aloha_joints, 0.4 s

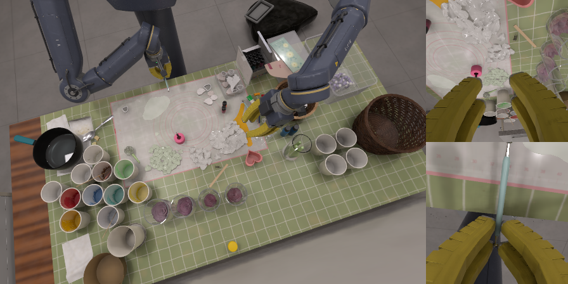R joints 39 13 -101 135 92 -140 -23, 177 0 29, 1 1 -100, 26 -97 0, 4. L joints 70 66 -72 105 127 -85 -22, 550 340 258, 8 -47 -88, 99 16 0, 31. Camera 795 225 931, -29 -1 -96, 5 100 -3
[1.227, 1.159, -1.263, 1.825, 2.220, -1.479, -0.388, 0.28, 0.685, 0.225, -1.764, 2.352, 1.602, -2.442, -0.406, 0.04]

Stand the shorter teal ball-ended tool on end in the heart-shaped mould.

[1.227, 1.159, -1.262, 1.825, 2.220, -1.478, -0.388, 0.27, 0.762, 0.203, -1.758, 2.365, 1.682, -2.421, -0.372, 0.00]
